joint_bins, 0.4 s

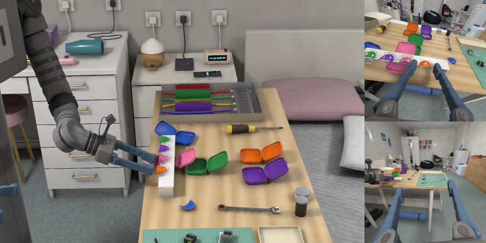R joints -31 25 34 120 120 -49 116, 439 -402 947, 90 42 -7, 43 -89 17, 124. L joints 22 -5 -50 88 -18 -100 -79, 610 14 844, 85 34 -41, 38 -93 0, 48. Camera 1228 -1167 1695, -35 81 -47, 92 38 -3

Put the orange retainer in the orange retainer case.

128 128 128 128 128 128 128 255 132 130 128 121 129 135 129 98
